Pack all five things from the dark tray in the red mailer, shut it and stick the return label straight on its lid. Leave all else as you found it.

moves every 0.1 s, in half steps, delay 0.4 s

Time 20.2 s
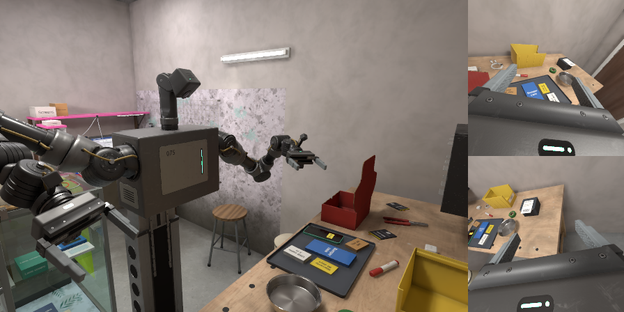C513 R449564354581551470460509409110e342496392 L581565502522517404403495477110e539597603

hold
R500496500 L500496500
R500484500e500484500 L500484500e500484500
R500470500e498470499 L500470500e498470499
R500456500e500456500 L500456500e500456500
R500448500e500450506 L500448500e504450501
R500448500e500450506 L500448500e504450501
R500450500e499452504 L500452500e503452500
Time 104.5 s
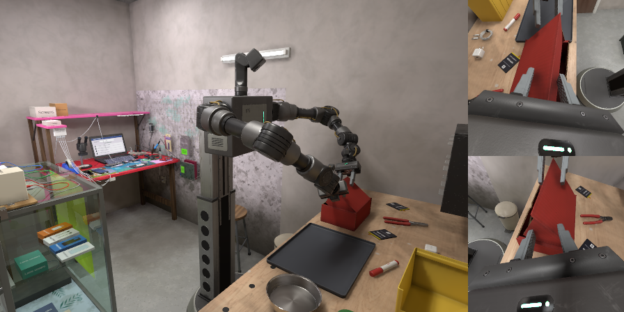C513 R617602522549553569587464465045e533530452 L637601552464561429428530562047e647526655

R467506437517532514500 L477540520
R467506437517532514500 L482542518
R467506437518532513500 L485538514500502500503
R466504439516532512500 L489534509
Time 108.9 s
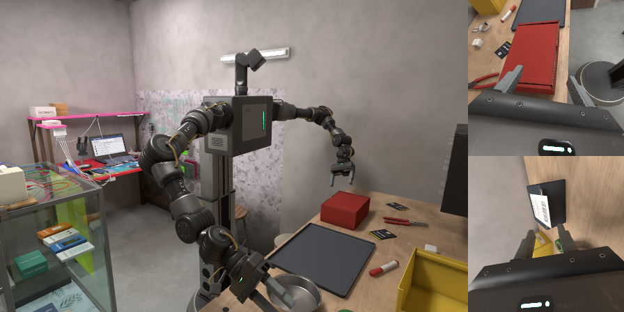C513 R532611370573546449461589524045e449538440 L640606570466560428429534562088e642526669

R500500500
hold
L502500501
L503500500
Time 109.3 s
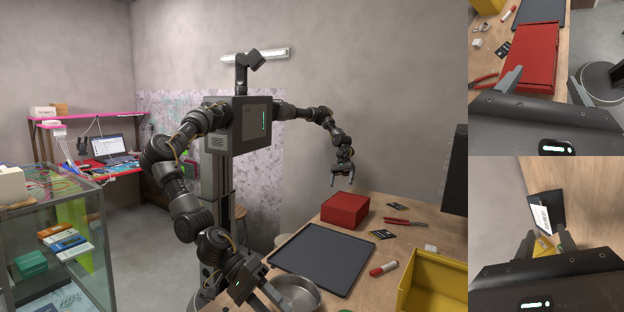C513 R531611367571547447462588529045e449538440 L640606570466560428429534562088e642526669

hold
L500500500
hold
R501502498
R508510494
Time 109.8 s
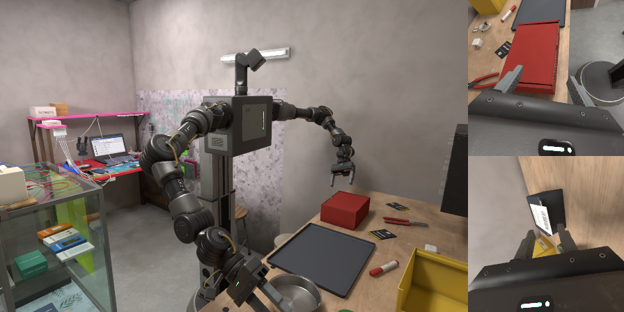C513 R530611367571547447462588529045e449538440 L640607570466560428429534562088e642526669

R519520487500502500500
R530522478
R536518473
R532508475
R521498481
R509494489
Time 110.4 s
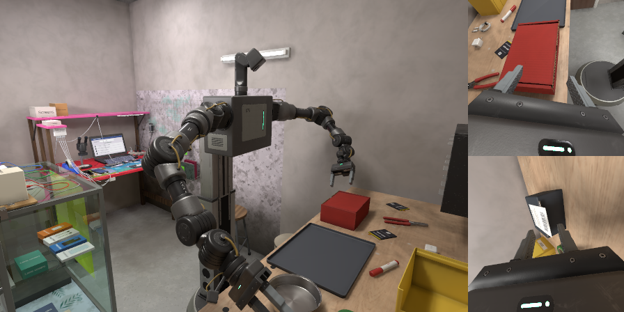C513 R532613366570547447463588529045e452540440 L640606571466560428429534562088e642526669

R503496497
R503498500
R503500500498500499460
R502500501498500499460
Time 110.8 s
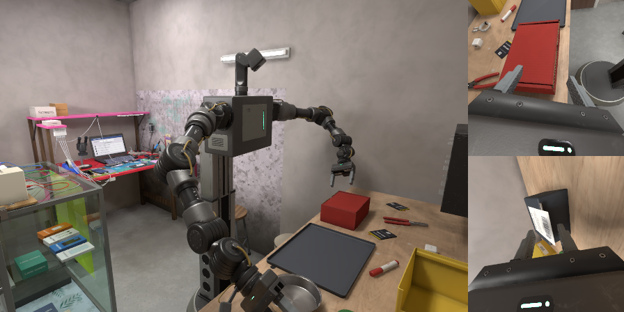C513 R539615360570547447463588529045e461544439 L640607570466560428429534562088e642526669

R499500502499500502460
R498500499499500502460
R498500499500500500472
hold
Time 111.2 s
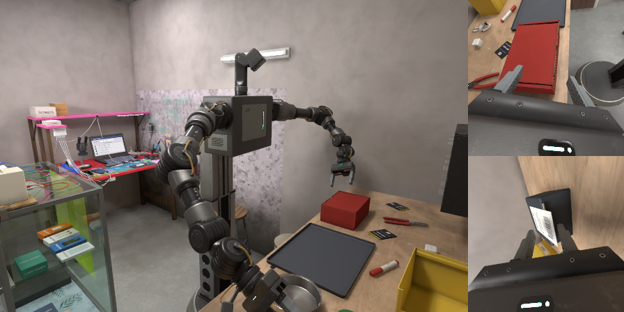C513 R540615360570547446463588529045e461545439 L640607570466560428429534562088e642526669

hold
hold
hold
hold
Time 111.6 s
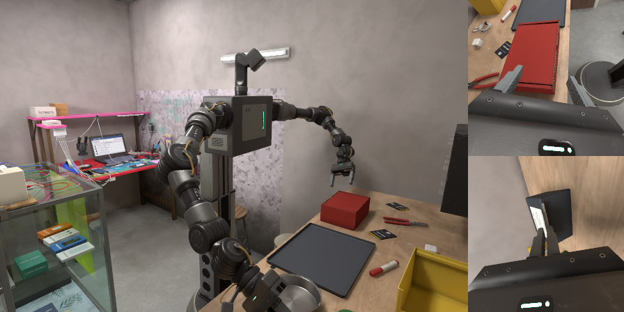C513 R540615360570547446463588528001e461545439 L640607571466560428429534562088e642526669

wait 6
R495480503 L504488493505496504487
R492456506 L509476487509490508465
R489434509 L513462482514484512500
R493422515500498500500 L517458480517480514460
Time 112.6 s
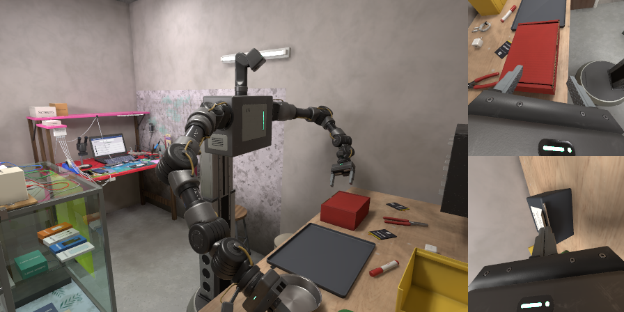C513 R540615360570546446463589528000e461545439 L640607571466560428429534562088e642526669

R508424533500492500500 L522468477517480514467
R521434558502486501500 L526484473518480516474
R535454583502482501500e462462507 L527504468520478517500
R543470600500478500500e471474506 L527520468518480516500
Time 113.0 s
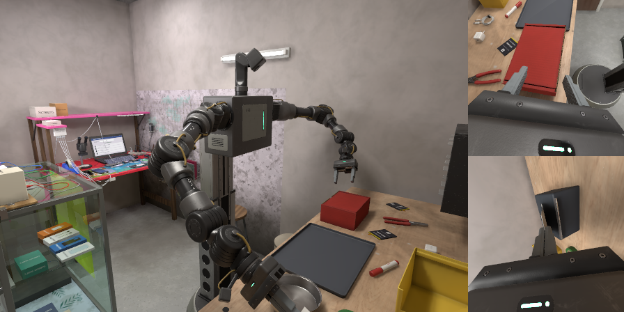C513 R538603362570547446463588528000e453536438 L643600567468564430421523557057e643523667

R548480610500474500500e479484506 L522530474514484512500e512506455
R547480611500474500500e485488505 L517528480511488509500e510508464
R548478613501474498500 L509516489506492505500e504504480
R548480610501474498500 L503506497e504504493
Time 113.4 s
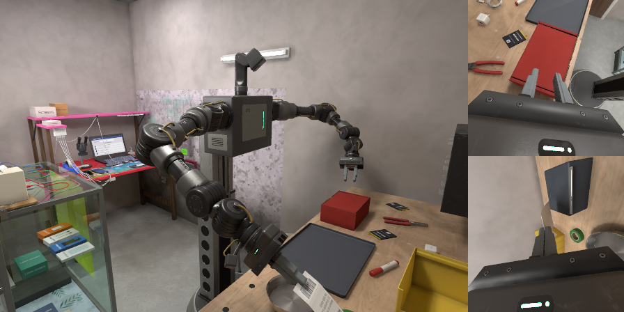C513 R544592378576547455459588524000e445529440 L648600561470569434411506546031e646522659

R548480613501472498500 Le501500498
R545480610500474500500
R546482609500474500500 L500500500
R548488610500474500500
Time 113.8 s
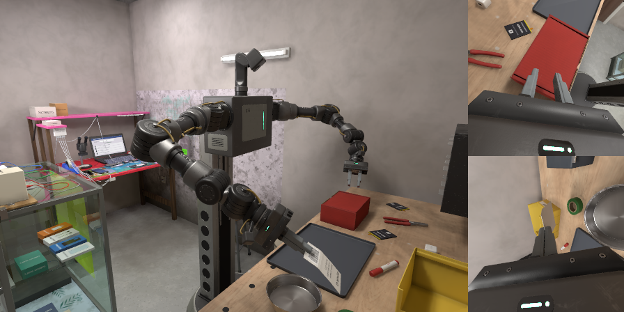C513 R554588401583547470456588516000e442527440 L651604558471571436409499541031e647523654

R551486610501474498500
R554488609501472498500
R555492608500472500500
R556494606500474500500e554504483
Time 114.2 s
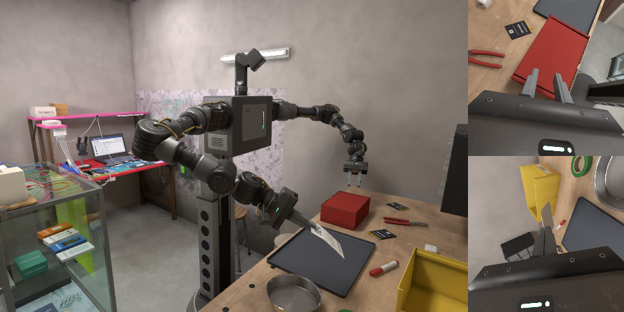C513 R563584425587547486453588507000e444527440 L651604558471571436409499541031e647523654

R558496608500474500500e564508484
R559498606500474500500e570514486
R559502606502472501500e576518489
R560504602500472500500e584514491
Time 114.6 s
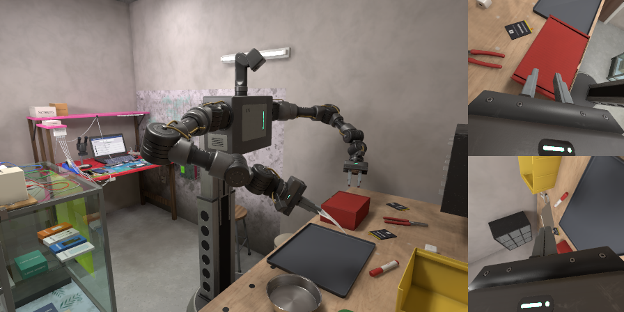C513 R572583445588547501453588499000e450528438 L651604558471571436409500541031e647523654

R563506602500472500500
R564510600500474500500
R566512599500474500500
R567514597500474500500
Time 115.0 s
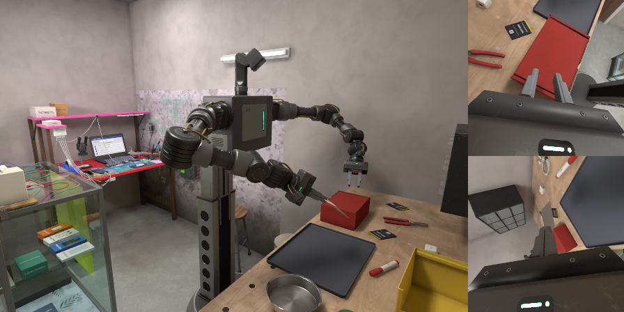C513 R586583470586547520454588489000e470532435 L651604558471571436409500541031e647523654

R567516594500474500500e603518518
R568518593500474500500e604514523
R569518594500474500500e607514532
R571518593500474500500e606512539
